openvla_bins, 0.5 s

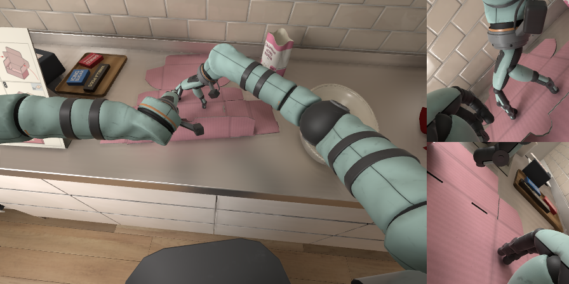R -75 -134 662, -4 55 83, -95 -28 14, 81, tips 14 -6 103, 18 89 104, 4 87 106. L -106 -77 550, -4 30 95, 8 95 -29, 22, tips 12 -18 88, 13 -70 91, 5 -36 63. Base. Head -7 50. Camera 486, 1 -56 -83

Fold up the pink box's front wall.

128 128 128 128 128 128 248 128 128 128 128 128 128 128 130 128 125 117 160 106 130 126 107 128 133 129 128 128 128 128 128 128 128 128 128 128 128
